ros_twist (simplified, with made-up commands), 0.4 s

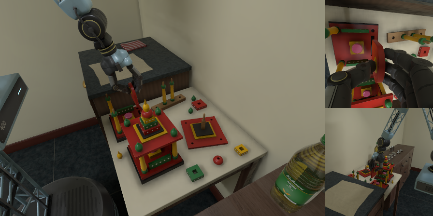R 582 80 962, 27 2 -96, 96 6 27, 8, tips 0 -17 176, 30 15 178, 0 14 178, -30 14 178. Base. Camera 504 -579 1364, 24 74 -63, 93 -36 -7

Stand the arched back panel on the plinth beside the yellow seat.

twist: {linear: {x: 0.045, y: 0.007, z: -0.157}, angular: {x: -0.02, y: -0.01, z: 0.00}}
gripper: {position: 0.000}
thumb: {thumb_x: 0.000, thumb_y: 0.000, thumb_z: 0.000}
index: {index_x: 0.000, index_y: 0.000, index_z: 0.000}
middle: {middle_x: 0.000, middle_y: 0.000, middle_z: 0.000}
ring: {ring_x: 0.000, ring_y: 0.000, ring_z: 0.000}
cmd_vel: {linear: {x: 0.000, y: 0.000}, angular: {z: 0.000}}
